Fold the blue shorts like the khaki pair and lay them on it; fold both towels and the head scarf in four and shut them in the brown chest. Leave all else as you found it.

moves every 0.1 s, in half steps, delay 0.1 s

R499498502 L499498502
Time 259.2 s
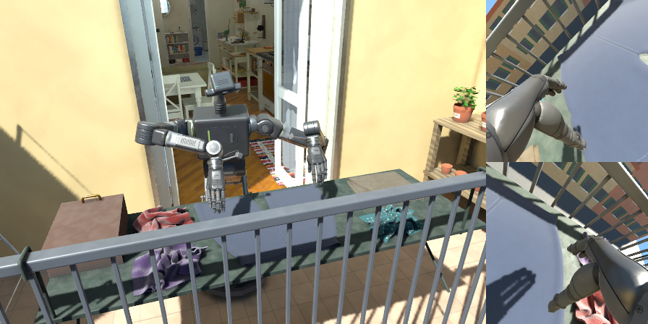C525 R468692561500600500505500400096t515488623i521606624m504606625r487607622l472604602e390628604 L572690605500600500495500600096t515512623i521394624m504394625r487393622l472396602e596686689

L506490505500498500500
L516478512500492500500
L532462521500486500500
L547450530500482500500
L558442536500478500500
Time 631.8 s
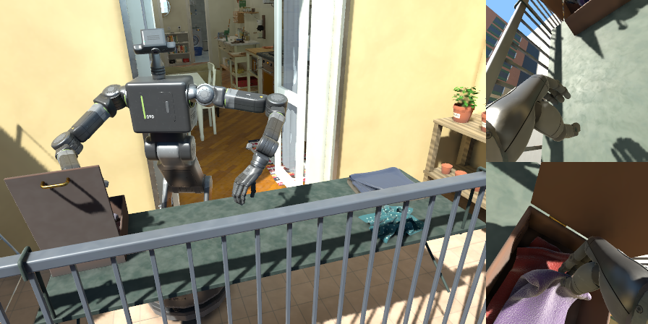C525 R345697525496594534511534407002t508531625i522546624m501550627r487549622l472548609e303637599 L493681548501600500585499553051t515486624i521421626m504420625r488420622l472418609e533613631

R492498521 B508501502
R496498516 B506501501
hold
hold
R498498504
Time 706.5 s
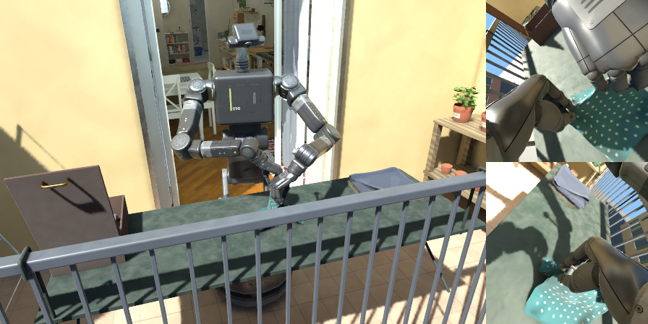C525 R525688589499600500599501512002t516535625i522552626m505551626r487548622l472549609e427646606 L528688557500600501599500512000t514464624i520451625m502452625r488454621l472451609e590648623

R500456504500496500500 L504456506500496500500
R500456504500496500500 L506456505500496500500
R502456505500494500500 L509458509500494500500
R504462509500492500500 L514460512500492500500
R512466513500490500500 L520466514500490500500
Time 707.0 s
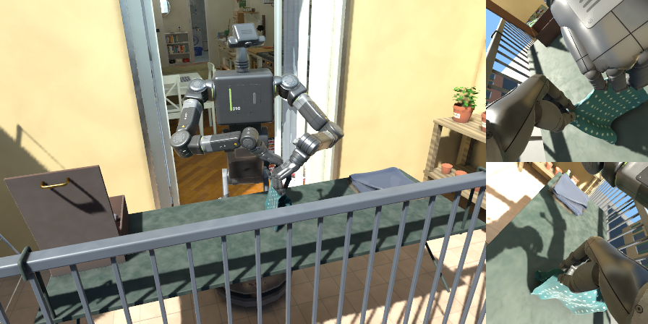C525 R525677590500600500599500516002t516535625i522552626m505551626r487548622l472549609e428641604 L531678559500600500599500516000t514464624i520451625m502452625r488454621l472451609e594645623

R517472515500490500500 L527472518500490500500
R521478517500490500500 L530476520500490500500
R524482519500492500500 L532480521501492498500
R525484521500492500500e525488490 L532484521501492498500
R527486522500494500500 L533486523500494500500e535488524
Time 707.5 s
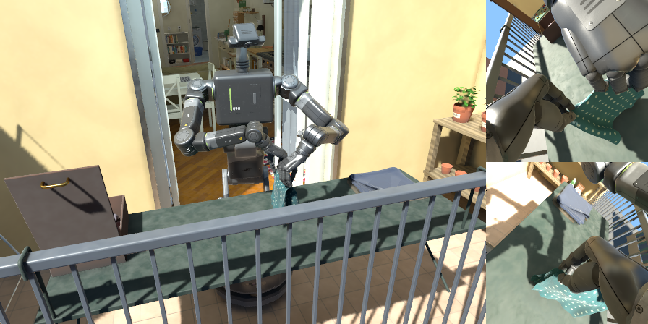C525 R531672594500600500597500524001t516535625i522552626m505550626r487548622l472549609e434639601 L538672563501600500597499524000t515464624i520451625m502452625r488454621l472451609e602644628

R525488521500494500500 L535488524500494500500
R528490521500494500500 L535490524500494500500
R528492521500494500500 L533492523500494500500
R528492521500494500500 L534492521500494500500
R528494521500494500500 L534492521500494500500
